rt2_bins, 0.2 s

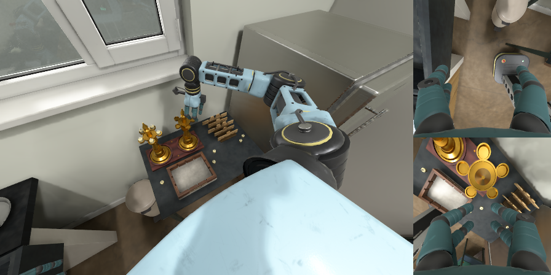R 484 -324 292, 2 0 -100, 47 -88 1, 28, tips 18 -22 131, 19 22 131, -19 23 131, -19 -24 131. L 338 393 210, 0 0 -100, 0 -100 0, 112, tips 19 66 131, 19 -66 131, -19 -66 131, -19 66 131. Base. Head -43 55. Camera 106 -49 765, 42 -39 -82, -68 -73 0

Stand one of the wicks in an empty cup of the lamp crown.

0 108 117 97 128 130 131 191 128 125 130 128 134 130 128 132 130 128 123 130 128 128 128 128 128 128 0 128 128 128 128 128 128 128 128 128 128 128 128 128 128 128 128 128
